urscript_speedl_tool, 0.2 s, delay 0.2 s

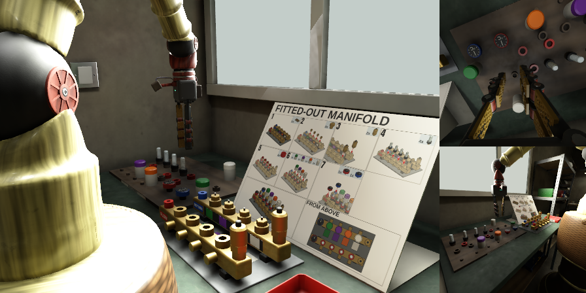R -103 219 1031, 0 100 -2, -30 1 95, 27. Base. Camera 1215, -1 22 97, 100 3 0

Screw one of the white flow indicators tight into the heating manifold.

speedl(in_tool([-0.055, 0.142, 0.061, -0.03, 0.00, -0.78]), a=5)
rq_move(202)
set_base([0.000, 0.000, 0.00])
